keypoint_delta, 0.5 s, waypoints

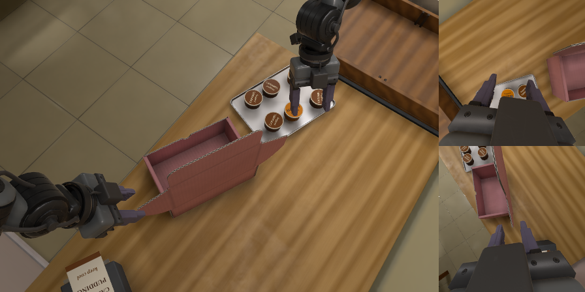R -149 686 183, 43 87 23, 47 0 -88, 36. L 228 763 443, 10 91 -40, -99 5 -13, 65. Base. Camera 1721, 2 91 41, 100 -2 0

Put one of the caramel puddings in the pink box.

R500500500 L545559596543498481516506553 B500500500
